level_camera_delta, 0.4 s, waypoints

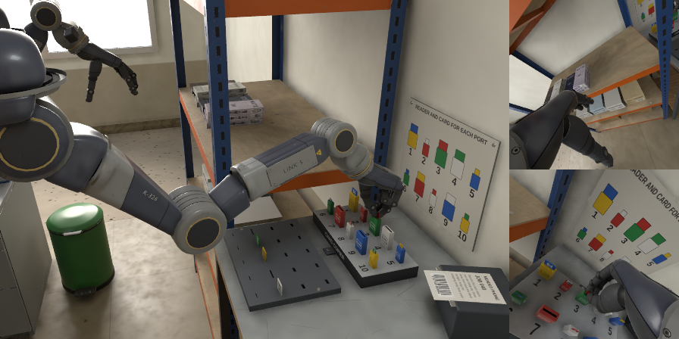R 258 509 818, 6 100 4, 95 -7 31, 0, tips 15 41 124, 23 54 125, 7 53 125, -10 42 56, -22 42 51. L -377 324 1111, 0 100 0, -85 0 -52, 96, tips 15 12 123, 21 -106 124, 4 -106 125, -13 -107 122, -28 -104 102. Base. Camera 583, -1 44 90, 100 2 0

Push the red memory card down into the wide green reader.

R500501500500500500500t500503499i500499499m499498500r500499500l501499501 L500500500 B500500500
